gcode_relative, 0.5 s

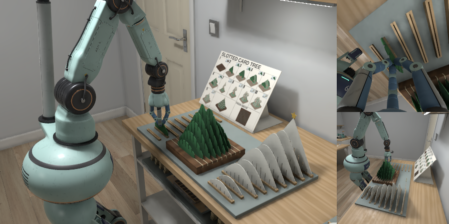R 337 47 70, 0 0 -100, 50 -86 0, 3, tips 0 -9 147, 9 5 147, -7 4 148. Base. Camera -307 -1213 797, 43 79 -43, 86 -50 -5

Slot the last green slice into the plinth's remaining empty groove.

G91 G1 X27.1 Y-18.3 Z37.3 A0.2 B0.5 C0.0 S0.0
M100 (thumb) 0.0 4.0 -4.4
M100 (index) -12.8 -7.1 -6.4
M100 (middle) 8.6 -4.9 -7.3
